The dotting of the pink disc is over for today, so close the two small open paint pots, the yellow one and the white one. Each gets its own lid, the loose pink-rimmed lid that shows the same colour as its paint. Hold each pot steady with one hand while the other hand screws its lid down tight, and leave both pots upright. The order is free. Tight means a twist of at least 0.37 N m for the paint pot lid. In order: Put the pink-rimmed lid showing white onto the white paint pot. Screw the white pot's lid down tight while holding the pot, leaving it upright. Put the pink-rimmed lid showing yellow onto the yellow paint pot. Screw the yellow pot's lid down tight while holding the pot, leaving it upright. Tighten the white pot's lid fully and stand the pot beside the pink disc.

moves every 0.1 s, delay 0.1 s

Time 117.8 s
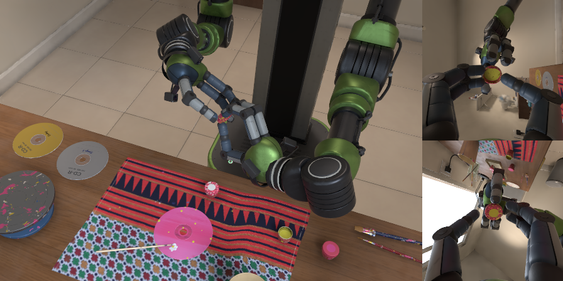C547 R504616384560528425560546565046t500468646i512531647m488531647e502648511 L505617383439476576467594503024t500521629i512480630m488480630e580615419

hold
R501499501t500506500i500495500m500495500
hold
Rt500506500i500494500m500495500
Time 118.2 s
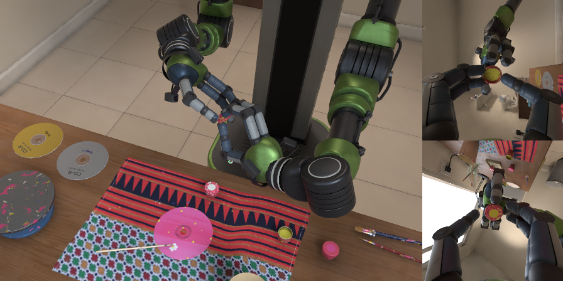C547 R504616384560528425560546565041t500471646i512529647m488529647e502648511 L505617383439476576467594503024t500521629i512480630m488480630e580615419

Rt500506500i500494500m500495500
Rt500506500i500495500m500495500
Rt500506500i500494500m500495500
Rt500506500i500494500m500495500
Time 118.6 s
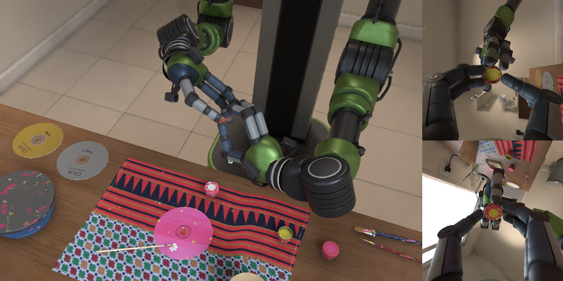C547 R504616384560528425560546565028t500478646i512523647m488523647e502648511 L505617383439476576467594503024t500521629i512480630m488480630e580615419

Rt500500499i500499500m500495500
Rt500503499i500498499m500499500
Rt500507498i500495498m500497499
Rt500508497i500494498m500496498
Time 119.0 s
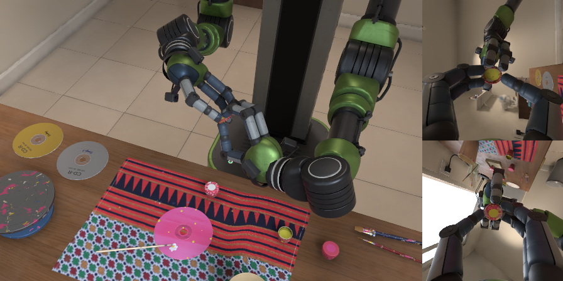C547 R504616384560528425560546565026t500478646i512522647m488521647e502648511 L505617383439476576467594503024t500521629i512480630m488480630e580615419

Rt500507498i500495499m500497499
Rt500506498
hold
Rm500496499
